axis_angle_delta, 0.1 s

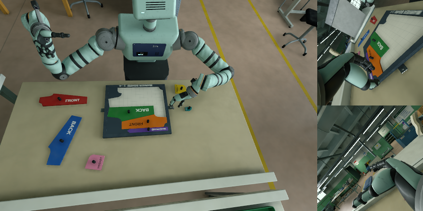R 372 -349 1267, 39 91 10, 92 -40 3, 81, tips 13 -10 103, 18 89 104, 3 89 105. L 460 129 914, 23 -8 -97, -14 98 -12, 24, tips 13 -21 104, 20 -58 105, 6 -58 105. Base. Camera 852 -103 1692, -46 15 -88, 12 99 11

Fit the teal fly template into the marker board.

right position: 0.0 0.0 0.0; rotation: -0.12 0.48 -0.87 0.1
left position: -1.2 5.9 -1.1; rotation: 0.12 0.59 0.80 13.4; thumb: 0.0 0.0 0.0; index: 0.0 -0.1 0.0; middle: 0.0 0.0 0.0
base: 0.0 0.0 0.0
